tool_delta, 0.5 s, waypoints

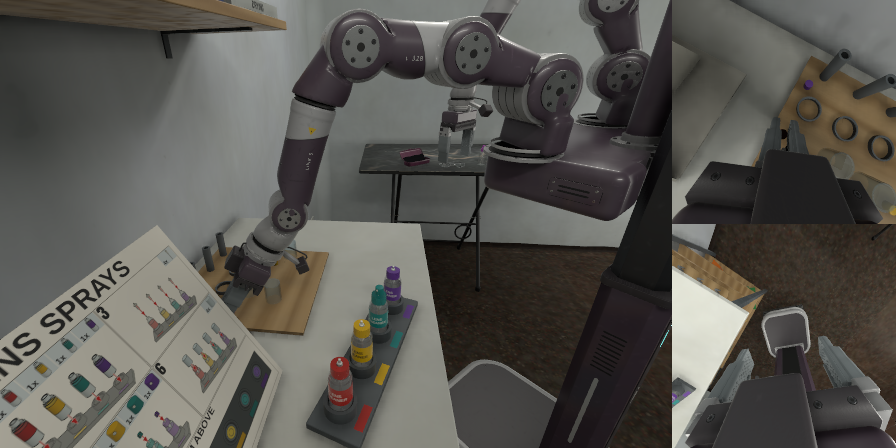R 335 266 975, 0 100 0, 80 0 60, 94. L -217 418 515, -57 81 -11, -18 0 98, 13. Base. Camera 1284, -1 44 90, 100 3 0

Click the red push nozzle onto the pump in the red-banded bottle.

R499501500500500500500 L437366372520500472494 B500500500
